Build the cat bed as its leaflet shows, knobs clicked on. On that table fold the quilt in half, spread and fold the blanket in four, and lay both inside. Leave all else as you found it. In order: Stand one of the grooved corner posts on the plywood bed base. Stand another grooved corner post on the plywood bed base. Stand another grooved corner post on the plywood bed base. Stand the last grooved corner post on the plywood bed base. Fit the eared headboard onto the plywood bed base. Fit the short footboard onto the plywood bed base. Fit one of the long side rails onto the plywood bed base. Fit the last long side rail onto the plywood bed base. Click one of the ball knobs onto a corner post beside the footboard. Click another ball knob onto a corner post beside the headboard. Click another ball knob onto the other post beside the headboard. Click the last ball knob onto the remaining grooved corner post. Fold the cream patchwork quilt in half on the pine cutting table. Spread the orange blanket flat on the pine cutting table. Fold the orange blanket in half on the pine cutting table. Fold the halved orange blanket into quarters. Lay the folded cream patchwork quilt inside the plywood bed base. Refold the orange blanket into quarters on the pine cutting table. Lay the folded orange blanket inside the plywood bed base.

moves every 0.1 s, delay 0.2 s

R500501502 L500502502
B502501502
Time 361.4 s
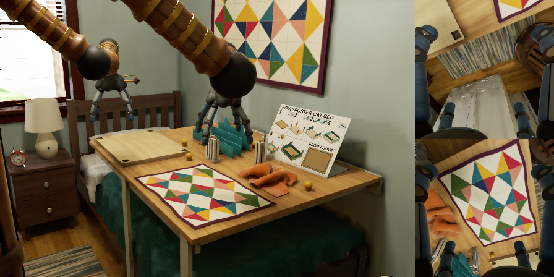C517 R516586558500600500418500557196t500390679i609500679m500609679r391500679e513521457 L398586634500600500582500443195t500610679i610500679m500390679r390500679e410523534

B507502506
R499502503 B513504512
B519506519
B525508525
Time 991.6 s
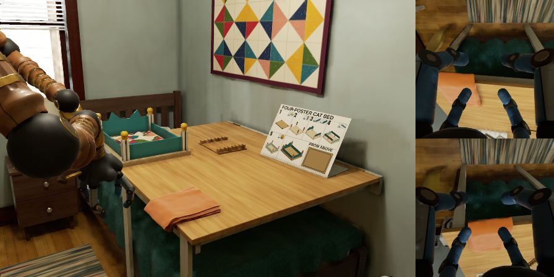C517 R426630506515595526519471594085t500448679i552500679m500552679r448500679e437546389 L401626553531595501408530525084t500552679i552500679m500448679r448500679e305523611

R519516505510499490500 L521518495506502487500
R519516505511498489500 L522519495506502486500
R519516505511498489500 L522519495506502485500
R519516504510498489500 L522520495506501485500
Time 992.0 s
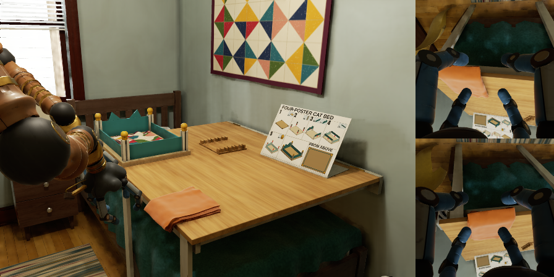C517 R433635508526589538512458590085t500448679i552500679m500552679r448500679e435546386 L409632551546589506414542530084t500552679i552500679m500448679r448500679e303530606

R518516505510499489500 L523520495506501486500
R519517505511499489500 L523519495506502486500
R519517504511498489500 L522519495506502486500
R517515504510498489500 L520518496506501487500
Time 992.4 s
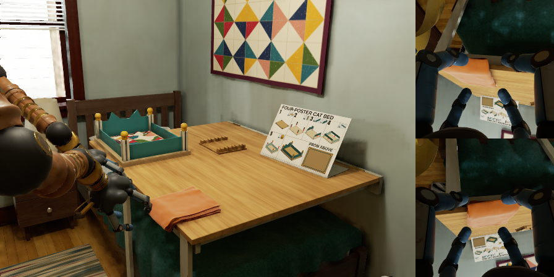C517 R442641511539577551502444583085t500448679i552500679m500552679r448500679e429549381 L419639549564576512426557535084t500552679i552500679m500448679r448500679e298542594

R514513504508499491500 L517515496505501489500
R511511503506499494500 L513512497504501492500
R508508503504499496500 L510509499503501494500
R505505502502500497500 L506506500
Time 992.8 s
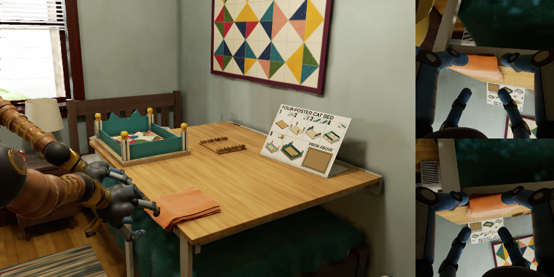C517 R449646512548562562490433574085t500448679i552500679m500552679r448500679e417555379 L428645547577562516438566542084t500552679i552500679m500448679r448500679e294555577

hold
hold
hold
hold
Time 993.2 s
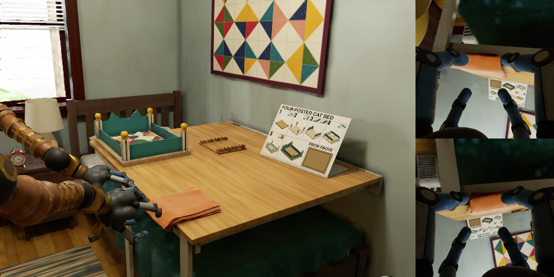C517 R450647513550559563489432573085t500448679i552500679m500552679r448500679e415556379 L429646547579559516440568543084t500552679i552500679m500448679r448500679e294556575

hold
R502503501 L502502501
R503503502 L503503503
hold
L502503501
R501502501
hold
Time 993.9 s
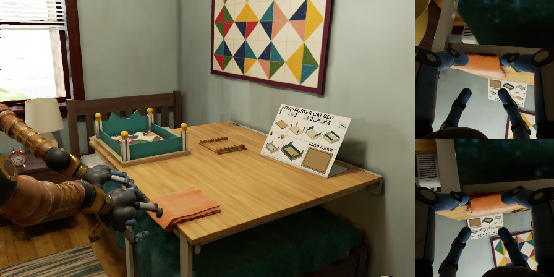C517 R450647513550559563489432573085t500448679i552500679m500552679r448500679e415556380 L430647547579559516440568543084t500552679i552500679m500448679r448500679e294557575

Lt500502500i502500500m500498500r498500500
R503504500501500499500 L503504501501499499500t500508500i508500500m500492500r492500500
R505507499502501496500 L506507501503497498500t500510500i510500500m500490500r490500500
R507511496503503494500 L508511500505495496500t500507500
R509514494503504492500 L510513501508494495500
